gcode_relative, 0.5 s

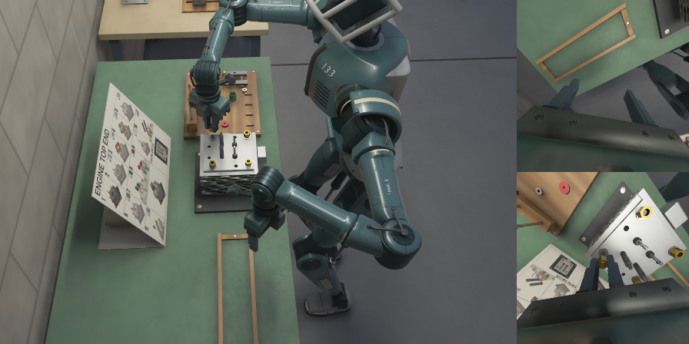R 433 -6 179, -1 0 -100, -82 58 0, 16. L 300 395 212, 0 -1 -100, -66 -75 1, 82. Base. Camera 367 1119 1382, -4 -62 -79, -100 6 1

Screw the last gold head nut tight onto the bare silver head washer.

T1 G91 G1 X-0.1 Y0.4 Z-19.8 A0.4 B-0.5 C4.7 S9.3
